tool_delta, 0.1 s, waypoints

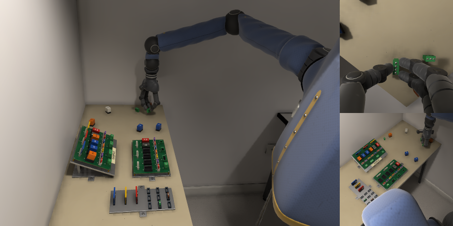R -67 691 1348, -1 100 1, -76 -1 65, 9, tips 0 -17 176, 15 14 178, -15 15 178. Base. Camera 748, 3 47 88, 100 -7 0

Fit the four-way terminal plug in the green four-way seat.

R534460479500500500491t500510496i500492497m500491497 B500500500
